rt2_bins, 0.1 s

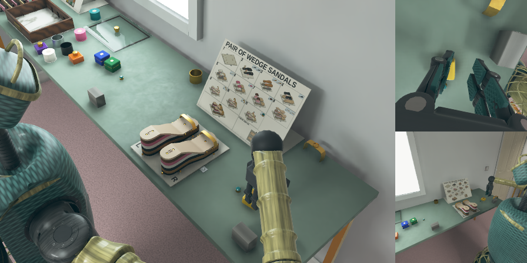R 600 -363 101, 0 0 -100, -100 7 0, 37. Base. Camera -39 -826 1138, 46 54 -70, 76 -65 0

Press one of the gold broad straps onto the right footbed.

0 122 108 128 130 127 126 172 128 128 128
